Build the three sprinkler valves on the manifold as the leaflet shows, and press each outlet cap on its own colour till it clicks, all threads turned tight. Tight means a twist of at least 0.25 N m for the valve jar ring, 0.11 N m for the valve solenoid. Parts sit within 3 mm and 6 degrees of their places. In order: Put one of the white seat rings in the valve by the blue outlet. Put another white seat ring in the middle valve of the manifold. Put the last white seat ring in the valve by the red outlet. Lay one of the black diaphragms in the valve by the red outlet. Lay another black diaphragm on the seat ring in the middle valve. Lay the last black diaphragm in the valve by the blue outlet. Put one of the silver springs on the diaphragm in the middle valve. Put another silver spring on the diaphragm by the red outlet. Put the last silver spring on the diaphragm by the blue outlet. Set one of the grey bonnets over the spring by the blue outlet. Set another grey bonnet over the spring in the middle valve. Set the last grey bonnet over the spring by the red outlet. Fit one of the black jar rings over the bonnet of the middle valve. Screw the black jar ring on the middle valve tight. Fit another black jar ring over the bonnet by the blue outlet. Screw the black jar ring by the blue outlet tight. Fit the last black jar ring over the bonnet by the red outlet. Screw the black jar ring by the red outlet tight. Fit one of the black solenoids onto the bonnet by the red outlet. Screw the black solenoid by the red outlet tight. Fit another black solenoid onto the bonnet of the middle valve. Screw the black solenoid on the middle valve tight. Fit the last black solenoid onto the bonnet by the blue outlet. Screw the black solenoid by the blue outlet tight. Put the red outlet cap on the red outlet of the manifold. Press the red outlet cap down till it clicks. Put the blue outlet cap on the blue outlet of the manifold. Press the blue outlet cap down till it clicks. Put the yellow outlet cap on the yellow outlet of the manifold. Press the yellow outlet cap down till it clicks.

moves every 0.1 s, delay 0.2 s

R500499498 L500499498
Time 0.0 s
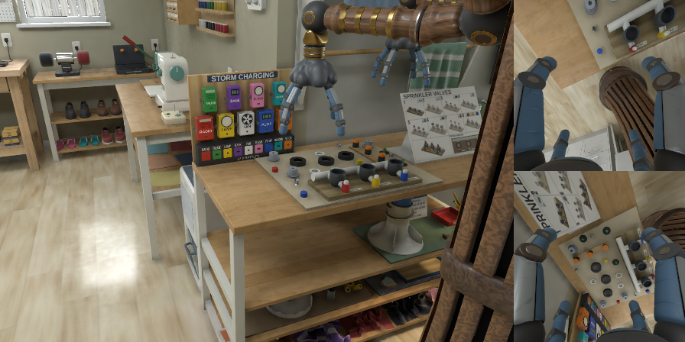C524 R635570627500600500425500434195t500390679i609500679m500609679r391500679e693506540 L537582524500600500575500566195t500610679i610500679m500390679r390500679e612507451

hold
R499498498
Re499501503 L500499499e500501503
Le500503503
Re500504503 Le500504503
Re500504503 Le501504503
Re501505504 Le501505503
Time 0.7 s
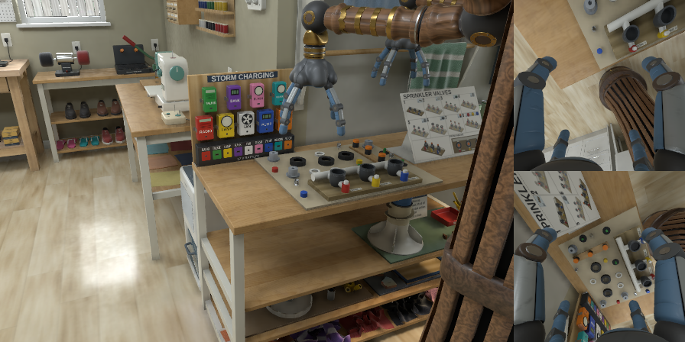C524 R635570627500600500425500434195t500390679i609500679m500609679r391500679e693507541 L538582524500600500575500566195t500610679i610500679m500390679r390500679e612508451

Re501506504 Le501506504
Re501507504 Le501507504
Re501507505 Le501508504
Re501508505 Le501509504
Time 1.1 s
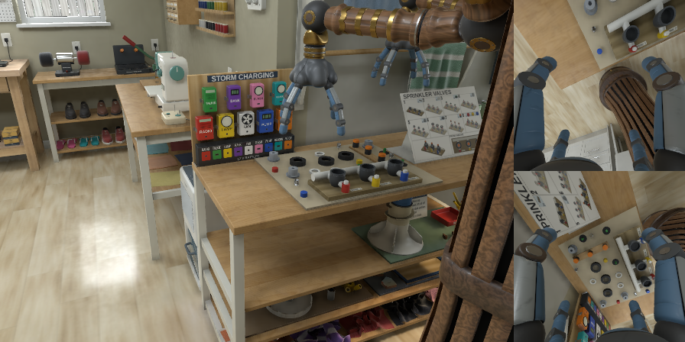C524 R634570627500600500425500434195t500390679i609500679m500609679r391500679e694510541 L538582524500600500575500566195t500610679i610500679m500390679r390500679e613510452

R500498498e501509505 Le502509505
Re501510505 L500498498e502510506
Re501510506 Le502511506
R500498499e501510506 Le502511506
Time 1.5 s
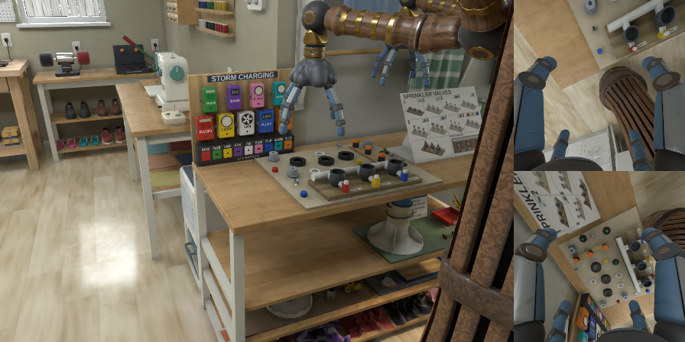C524 R635570627500600500425500434195t500390679i609500679m500609679r391500679e695514543 L537582524500600500575500566195t500610679i610500679m500390679r390500679e614515453

Re501510507 Le502511506
Re501511506 Le501512506
Re501511506 Le501512506
Re501510507 L500499499e502511507
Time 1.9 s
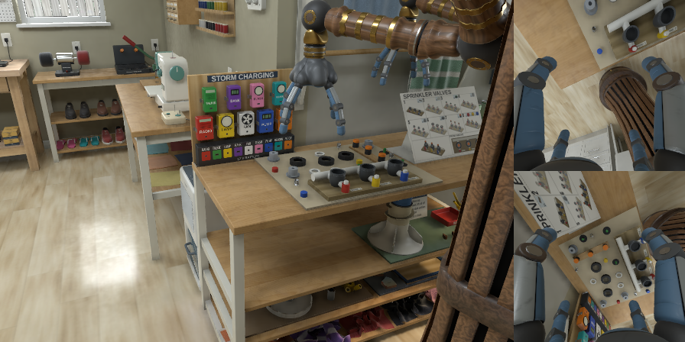C524 R635569627500600500425500434195t500390679i609500679m500609679r391500679e696519545 L537581524500600500575500566195t500610679i610500679m500390679r390500679e615520454

Re501511507 Le502511507
Re501511507 Le501512507
Re501511507 Le501512507
Re500511507 Le501512507
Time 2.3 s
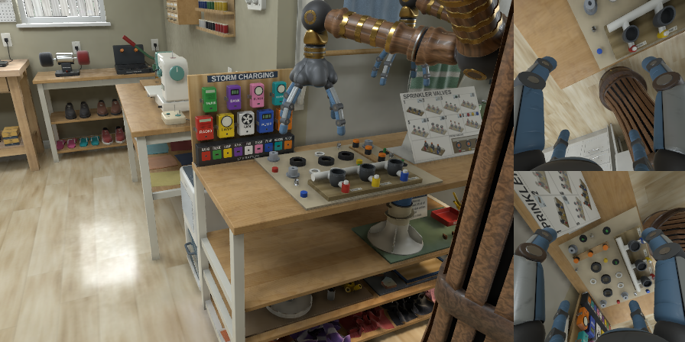C524 R635569627500600500425500434195t500390679i609500679m500609679r391500679e697524547 L538582524500600500575500566195t500610679i610500679m500390679r390500679e616525456

Re500511507 Le501511507
Re500511507 Le501511507
Re500511507 Le501511507
Re500510507 Le500511507
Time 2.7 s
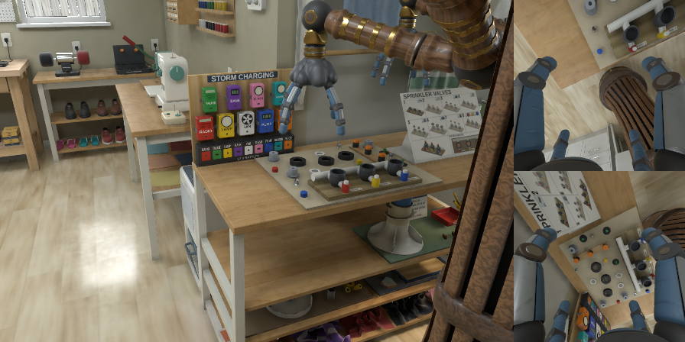C524 R635569627500600500425500434195t500390679i609500679m500609679r391500679e697529549 L537581524500600500575500566195t500610679i610500679m500390679r390500679e617531459

Re500509507 Le500511507
Re500510507 Le500510507
Re500510507 Le500510508
Re500510507 Le500511508
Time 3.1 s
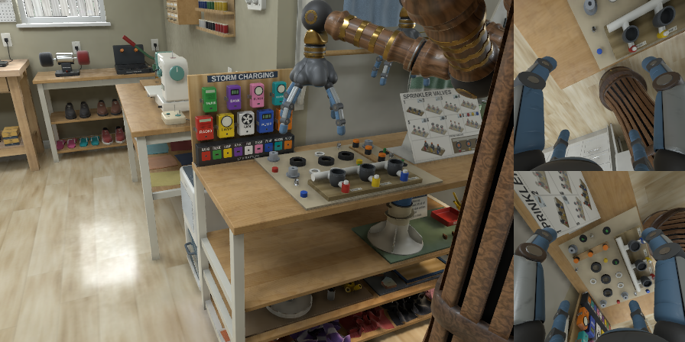C524 R635569627500600500425500434195t500390679i609500679m500609679r391500679e698534552 L538581524500600500575500566195t500610679i610500679m500390679r390500679e617536461

Re502507507 Le500511507
Re504503507 Le500510507
Re504502506 Le500510507
Re504502506 Le499510507
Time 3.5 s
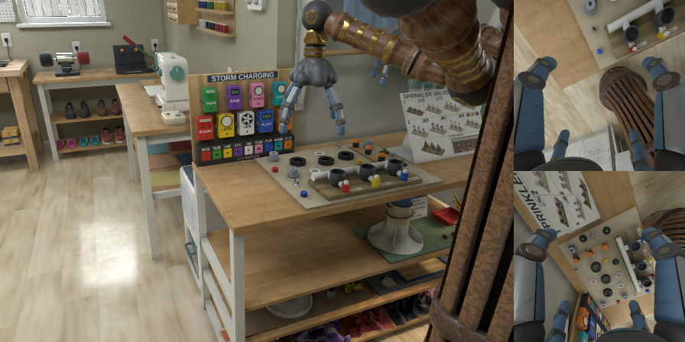C524 R634569627500600500425500434195t500390679i609500679m500609679r391500679e698538555 L537581524500600500575500566195t500610679i610500679m500390679r390500679e617541464

Re504502506 Le499509507
Re503502505 Le500508507
Re503503505 Le500508507
Re502504505 Le500509507
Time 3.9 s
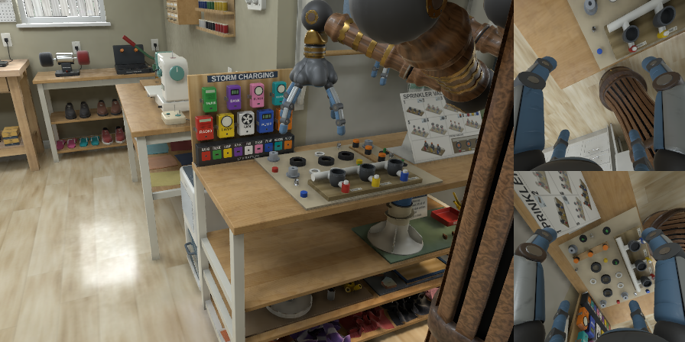C524 R635569627500600500425500434195t500390679i609500679m500609679r391500679e700539557 L538581524500600500575500566195t500610679i610500679m500390679r390500679e617546467

R500499498e502503504 L500501498e499508506
Re502502503 Le499506505
R500499498e501501503 Le499505505
Re501502502 Le499505504
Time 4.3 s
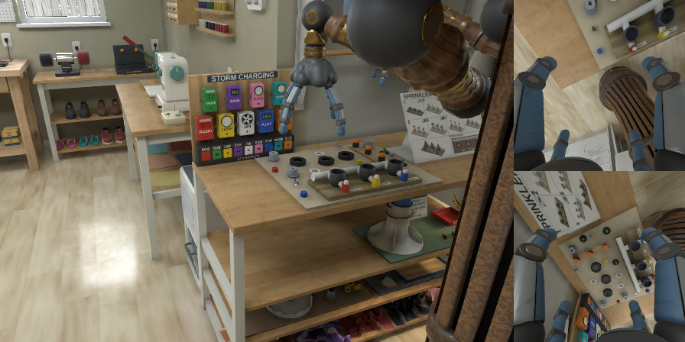C524 R635569627500600500425500434195t500390679i609500679m500609679r391500679e702540559 L538582524500600500575500566195t500610679i610500679m500390679r390500679e617550470

Re500501502 Le499504503
R500499499e500501502 Le499503503
hold
R500500498e500502501 Le500502502
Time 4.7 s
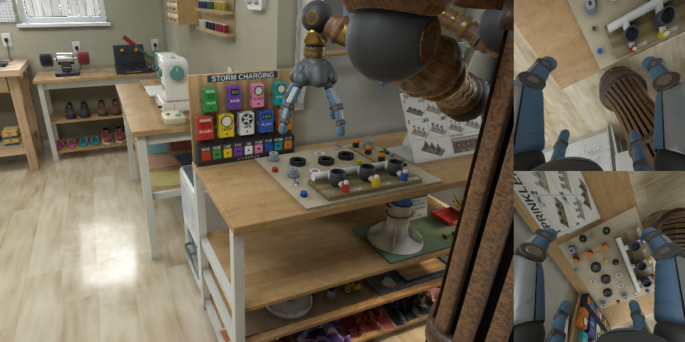C524 R635569627500600500425500434195t500390679i609500679m500609679r391500679e702540560 L537582524500600500575500566195t500610679i610500679m500390679r390500679e617552471

hold
hold
hold
hold
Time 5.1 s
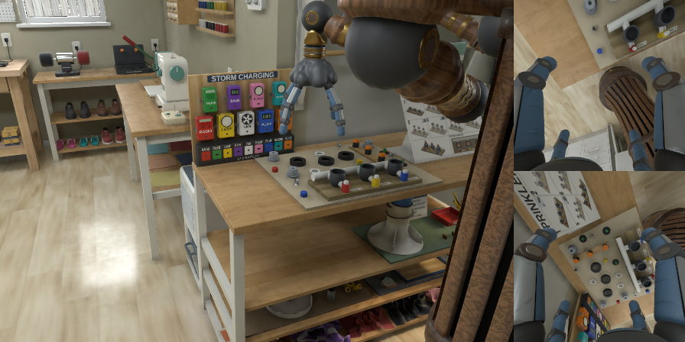C524 R635570627500600500425500434195t500390679i609500679m500609679r391500679e703541560 L538582524500600500575500566195t500610679i610500679m500390679r390500679e617553472

R496501499e499497502 L494500498500497500500e499495504
R492504500t500503500i498500500m500498500r502500500e499493503 L487499497500494500500e500487507
R488509501t500508500i492500500m500492500r508500500e499491503 L479499495500492500500e498476512
R484515502t500512500i488500500m500488500r512500500e498489504 L471499494501490500500e492477516
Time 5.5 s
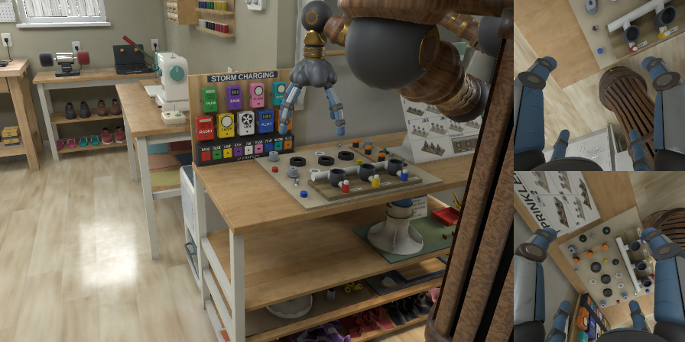C524 R634570627500600500425500434195t500390679i609500679m500609679r391500679e703540561 L537582524500600500574500567195t500610679i610500679m500390679r390500679e617552472

R479522503t500510500i489500500m500489500r511500500e497486506 L461499491500489500500e481487521
R475526504t500508500i489500500m500489500r511500500e494483508 L453498488500489500500e472496524
R473528504t500505500i489500500m500489500r511500500e490488510 L449498485500490501500e469494524
R473528504t500505500i489500500m500489500r511500500e485502510 L450498483500490501500e474476524
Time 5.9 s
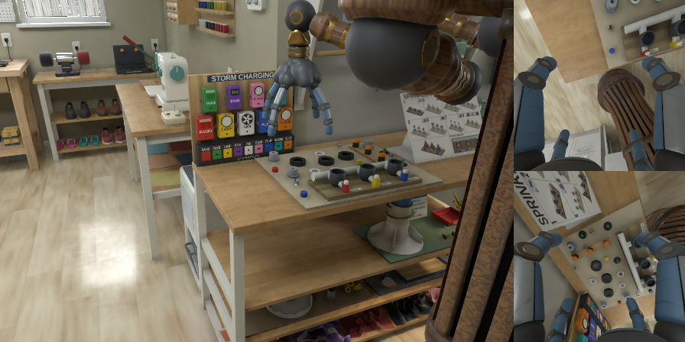C524 R628576629500600500425500434179t500401679i599500679m500599679r401500679e702534563 L527581522500600500565500576195t500610679i610500679m500390679r390500679e613543480

R474528504501499501500t500506500i489500500m500489500r511500500e482513510 L453498480500489500500e477456524
R475528504t500507500i489500500m500489500r511500500e480516510 L454498478500489501500e475451522
R474528504t500508500i489500500m500489500r511500500e478515510 L454498476500489501500e470469520
R474528504t500509500i489500500m500489500r511500500 L455497474500489501500e464489518
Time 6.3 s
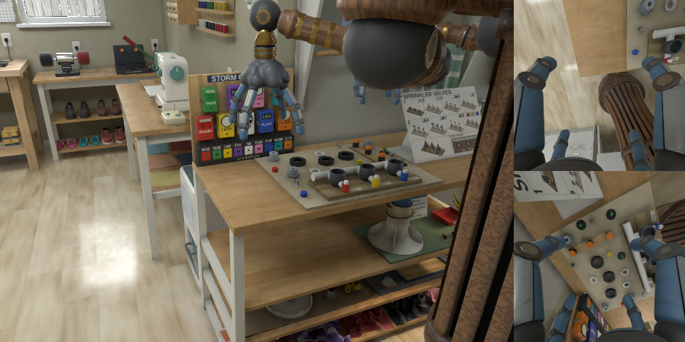C524 R615590632500600499425500434155t500410679i585500679m500585679r415500679e696533567 L502581515501600500550500587195t500610679i610500679m500390679r390500679e600532491

R472528504t500509500i489500500m500489500r511500500 L455498472500489501500e463498516
R473528505t500509500i488500500m500488500r512500500 L457498470500490501500e462501514
R473527505t500509500i488500500m500488500r512500500 L459498468500490501500e461501512
R473527504501499500500t500509500i488500500m500488500r512500500 L460499467500489501500e460499511
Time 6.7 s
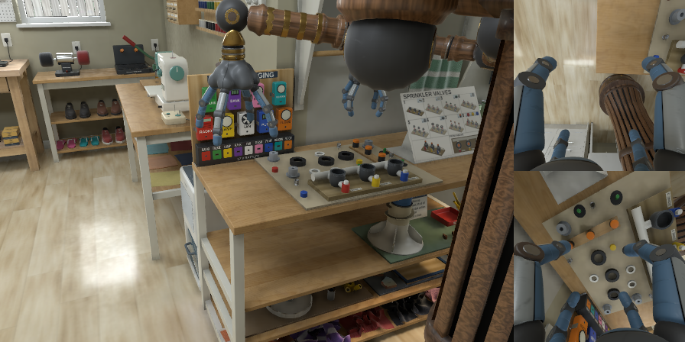C524 R605602634500600500425500433134t500419679i573500679m500573679r427500679e686540571 L484580505501600500536500593195t500610679i610500679m500390679r390500679e584523500

R473527504t500511500i487500500m500487500r513500500 L462499465500489501500e458500509
R473526505t500512500i487500500m500487500r513500500 L463498463500489500500e459500508
R472525505t500512500i487500500m500487500r513500500e469516506 L465497461500489500500e457499505
R471526504t500513500i487500500m500487500r513500500e467520504 L466498460499489501500e457500504
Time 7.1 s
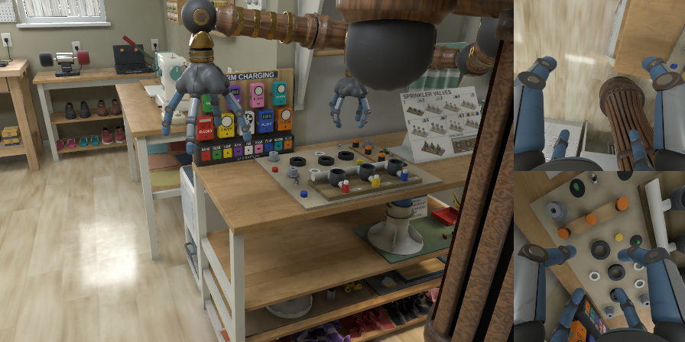C524 R591617637500600499426500433105t500432679i557500679m500557679r443500679e675545575 L463580490500600500518500598195t500610679i610500679m500390679r390500679e565523505

R470524505t500513500i487500500m500487500r513500500 L468498459499490501500e457500501
R470523505t500513499i494500499m500494499r506500499 L470498457500490501500e458499500
R474518504t500513499i494500499m500494499r506500499 L472499455500489501500
R479513503t500503499i497500499m500497499r503500499 L474499454500489500500
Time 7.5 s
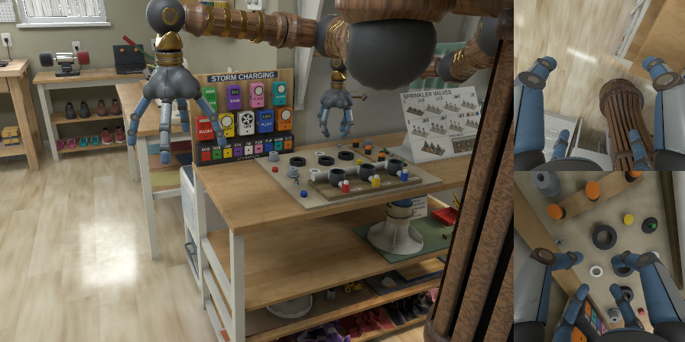C524 R578629640500600499426500433073t500449679i541500679m500541679r459500679e661552577 L448579472500600500502500600195t500610679i610500679m500390679r390500679e545521506

R485506502t500506497i486500495m500486495r514500495 L476498453500489500500
R489504501501499500500t500501500i499500500m500499500r501500500 L478498452500489500500e457500492
R494501500t500502501 L481498451499490501500e459497490
R497500499t500501502 L483498451499490501500
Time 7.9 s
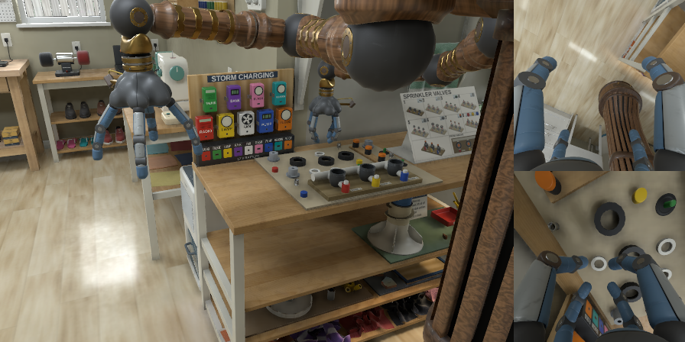C524 R569635642500600499426500433058t500458678i536500678m500536678r464500678e651554578 L438579455500600500487500599195t500610679i610500679m500390679r390500679e524521504

Rt500503501 L485498450499489500500
Rt500504498i495500498m500495498r505500498 L487498449500489500500
R500498499t500513494i480500491m500480491r520500491 L489499448500489500500e459499482
Rt500503499i497500499m500497499r503500499 L491499448499489501500e463499481
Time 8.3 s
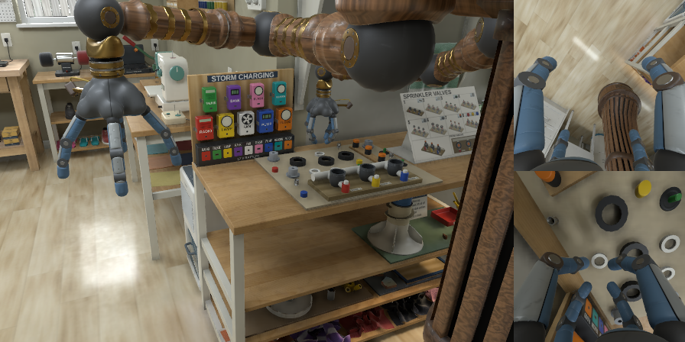C524 R566636642500600500427500432054t500462679i535500678m500535678r465500678e649554578 L429578431500600500468500595195t500610679i610500679m500390679r390500679e505519499

Rt500507498i492500497m500492497r508500497e495500500 L494499448499490501500e464499480
Rt500494504i513500506m500513506r487500506 L497499448500490500500
Ri510500504m500510504r490500504 L499499454500489500500
L500498462499489500500
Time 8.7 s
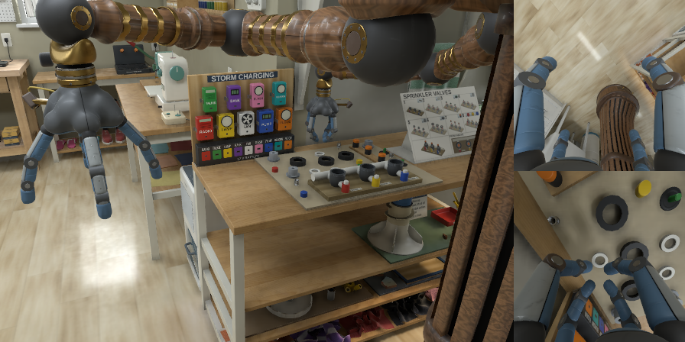C524 R566636642500600500427500432036t500469676i525500674m500525674r475500674e649553578 L425577411500600500455500589195t500610679i610500679m500390679r390500679e486518490

L501499470499491500500
L501499478500493500500
L501500486500495500500
L501500491499496500500
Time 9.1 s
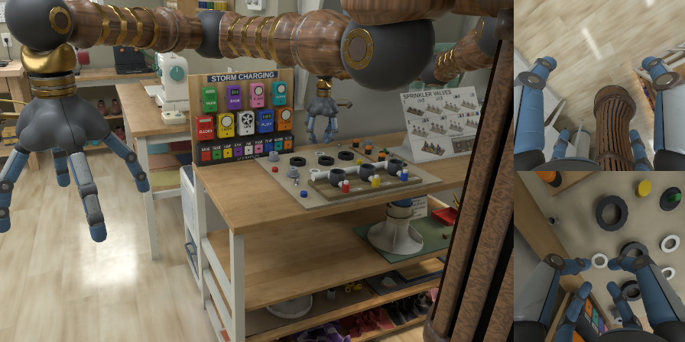C524 R566636642500600500427500432050t500465679i535500679m500535679r465500679e649554578 L425577392500600500441500581195t500610679i610500679m500390679r390500679e474518480

hold
hold
hold
hold
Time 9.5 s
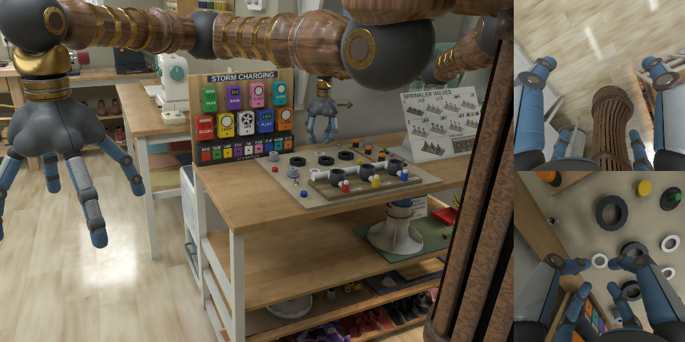C524 R566636642500600500427500432051t500464679i535500679m500535679r465500679e649554578 L425577387500600500435501576195t500610679i610500679m500390679r390500679e471518478

hold
R501497497 L500500498
hold
L501500498
hold
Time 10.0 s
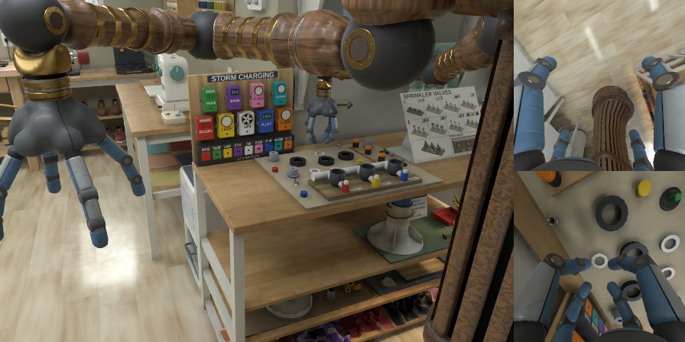C524 R566636642500600500427500432051t500464679i535500679m500535679r465500679e649554578 L425577387500600499435501576195t500610679i610500679m500390679r390500679e471518478

hold
R500502499
R500506499
R500511499
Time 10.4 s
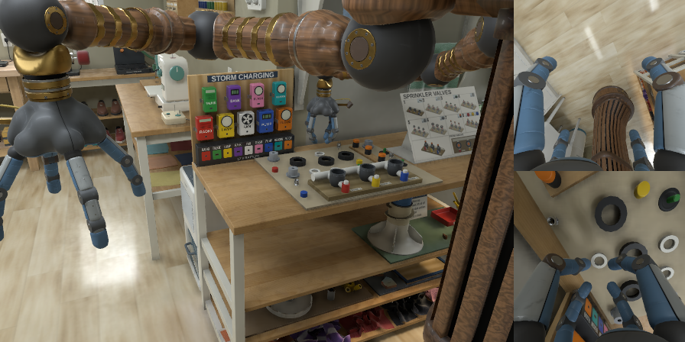C524 R566636642500600500427500432051t500464679i535500679m500535679r465500679e649554578 L425577387500600500435501576195t500610679i610500679m500390679r390500679e471518478

R500514499
R500512499
R501508499
R501503499
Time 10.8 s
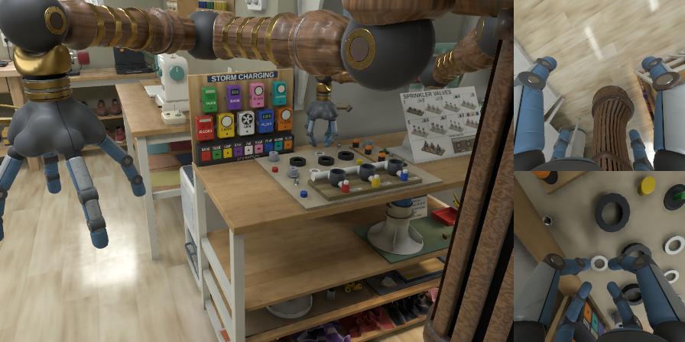C524 R566641642500600500427500432051t500464679i535500679m500535679r465500679e648556577 L425577387500600500435501576195t500610679i610500679m500390679r390500679e471518478

R500501499
hold
hold
hold
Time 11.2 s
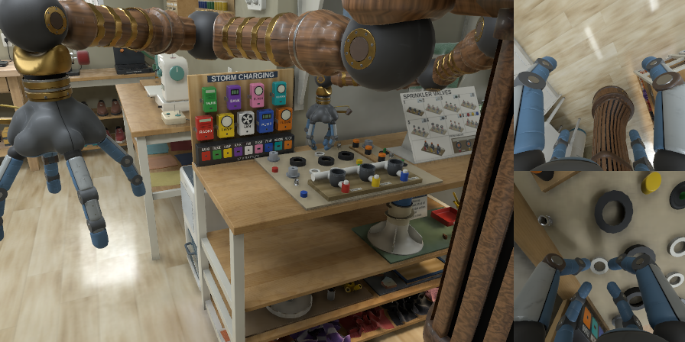C524 R566643642500600500427500432051t500464679i535500679m500535679r465500679e647558577 L425577387500600500435501576195t500610679i610500679m500390679r390500679e471518478

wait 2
R501504499
R502510498
R501514498
R500515499
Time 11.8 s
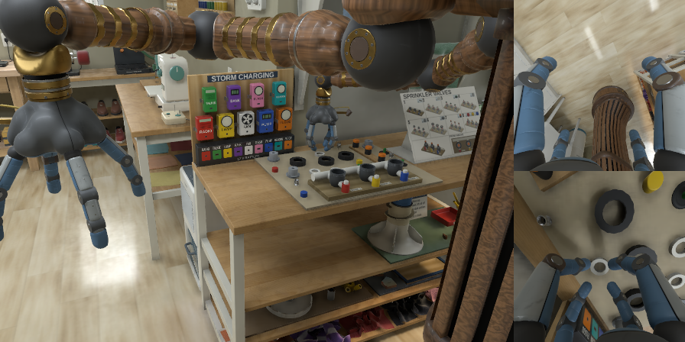C524 R566645642500600500427500432051t500464679i535500679m500535679r465500679e647558577 L425577387500600500435501576195t500610679i610500679m500390679r390500679e471518478

R500512499
R500508499e494501500
R500505498 Le502497502
R500504498t500503500i498500500m500498500r502500500
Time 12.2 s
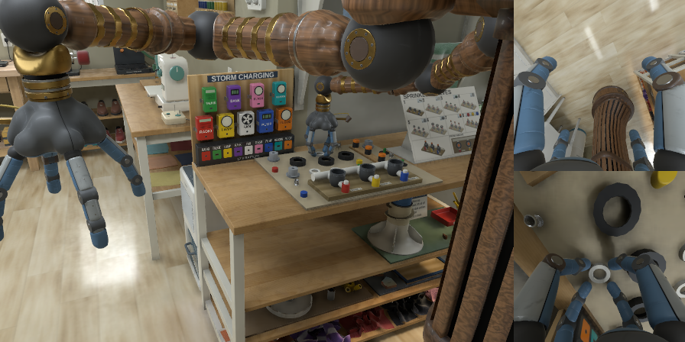C524 R567651642500600500427500432051t500464679i535500679m500535679r465500679e646561576 L425577387500600499435501576195t500610679i610500679m500390679r390500679e471518478

Rt500509500i492500500m500492500r508500500 L500499499
R500505499t500505498i493500498m500494498r507500498
Rt500518491i476500488m500475488r523500488
R501505499t500527484i464500477m499460476r536500477
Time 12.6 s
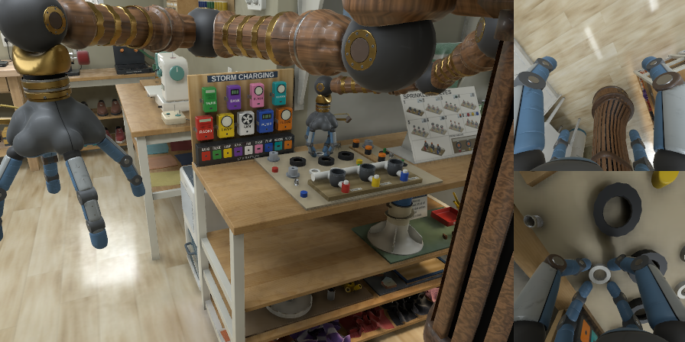C524 R566651642500600500427501432047t500468680i532500679m500534679r469500679e645561576 L425577386500600500435500576195t500610679i610500679m500390679r390500679e471517478

Rt500528484i461500474m500462476r539500474
Ri462500476m500465478r537500476
Rt500520488i467500479m500470480r533500479
Ri467500478m500469479r534500478
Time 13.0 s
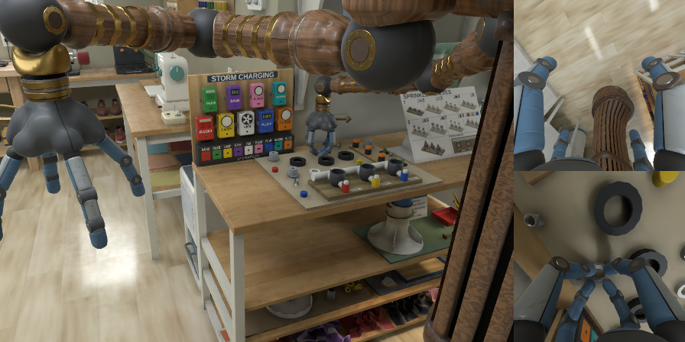C524 R566651642500600501427501432025t500478674i524500675m500522674r476500675e645561576 L425577387500600500435501576195t500610679i610500679m500390679r390500679e471517478

Rt500521487i466500477
hold
R501506498
R501503498
R502499498
R504492496
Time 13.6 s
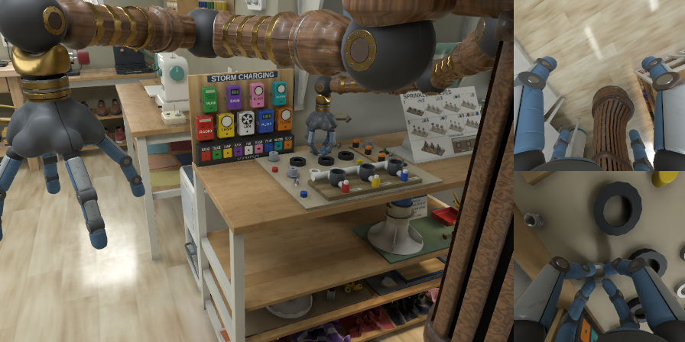C524 R566651642500600501427501432025t500477675i524500675m500522674r476500675e645561576 L425577386500600500435501576195t500610679i610500679m500390679r390500679e471517478

R507484492
R514479485
R521480478e529497496 L501500498
R528482472e537498492
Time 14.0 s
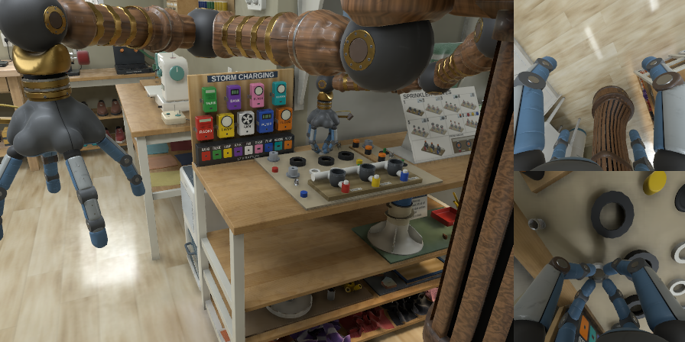C524 R569647640500600501427501432024t500477675i524500675m500521675r476500676e649560576 L425577387500600499435501576195t500610679i610500679m500390679r390500679e471517478

R532482468e540501489
R534484466e540503486
R534486466e539502484
R534486465e538501482
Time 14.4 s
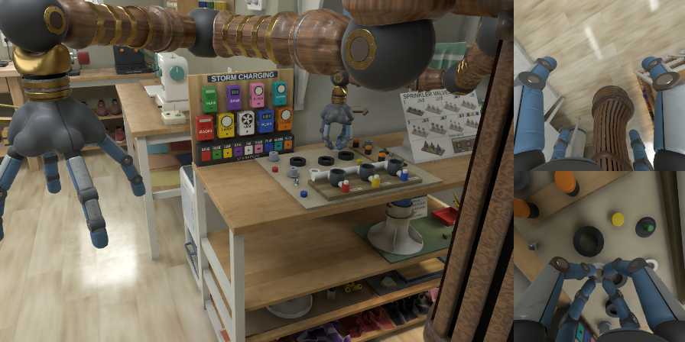C524 R581639628500600501427501432024t500477675i524500675m500521675r476500676e667560572 L425577387500600500435501576195t500610679i610500679m500390679r390500679e471517478

R535487464e538501480
R535488464e536501479
R535489465e535501477
R536490465e534500476
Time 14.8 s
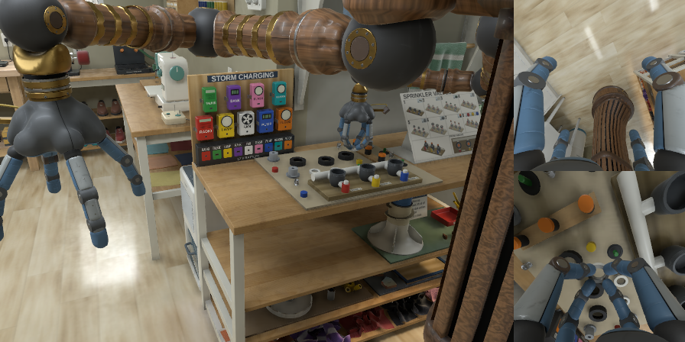C524 R595634615500600502427501432024t500477675i524500675m500521675r476500676e687561563 L425577387500600500435501576195t500610679i610500679m500390679r390500679e471517478

R535491465e534499474
R535491464
R535492465
R530495469
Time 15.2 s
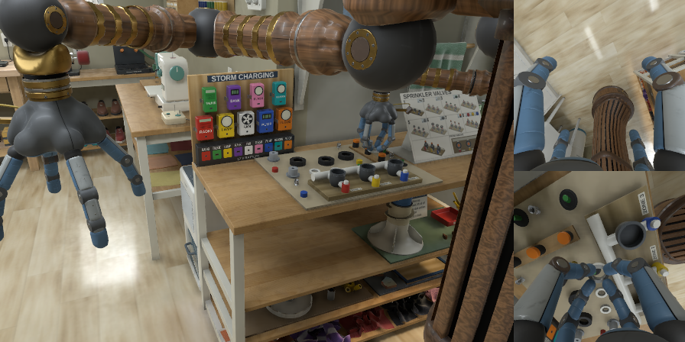C524 R612629598500600501427501432024t500477675i524500675m500521675r476500676e704561551 L425576387500600500435501576195t500610679i610500679m500390679r390500679e471517478

R523496476
R516498483
R511499488
R507499492
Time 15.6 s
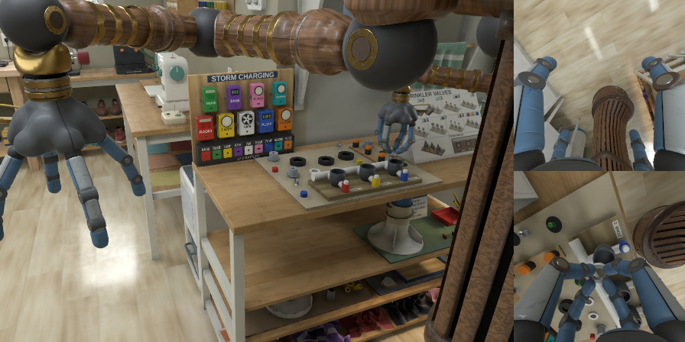C524 R624627586500600501427501432024t500477675i524500675m500521675r476500676e716560538 L425576387500600500435501576195t500610679i610500679m500390679r390500679e471517478

R504499496
hold
hold
hold
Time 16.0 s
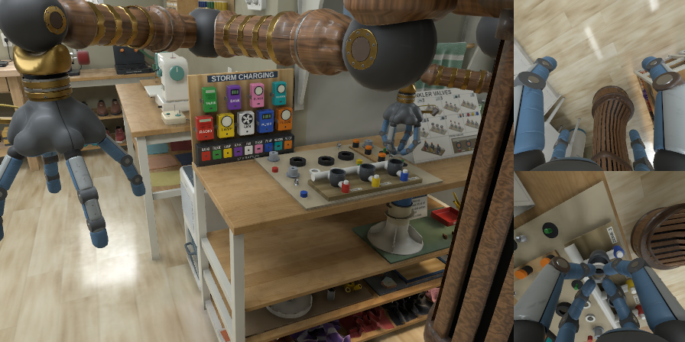C524 R627627583500600500427500432024t500477675i524500675m500521675r476500676e719560534 L425577387500600499435501576195t500610679i610500679m500390679r390500679e471517478

hold
R500499498
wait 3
R500504499
R499509498
R499512498
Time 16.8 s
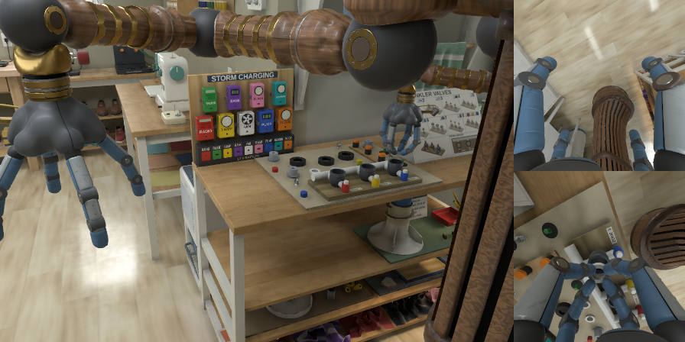C524 R627627583500600500427500432024t500477675i524500675m500521675r476500676e719560534 L425577387500600499435501576195t500610679i610500679m500390679r390500679e471517478

R500512499
R500510499
R500507499
R500504499
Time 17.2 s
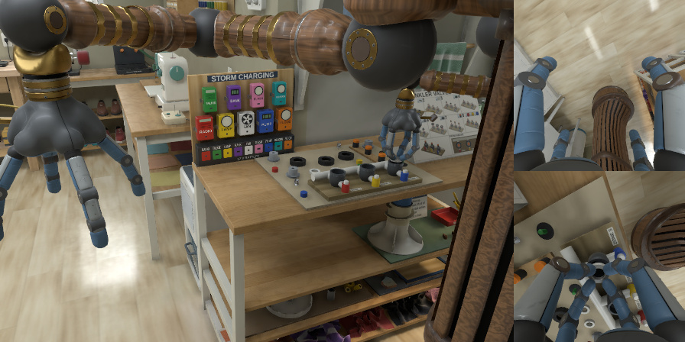C524 R627633583500600500427500432024t500477675i524500675m500521675r476500676e719562533 L425577387500600499435501576195t500610679i610500679m500390679r390500679e471517478

R500502499
R500501499
hold
hold
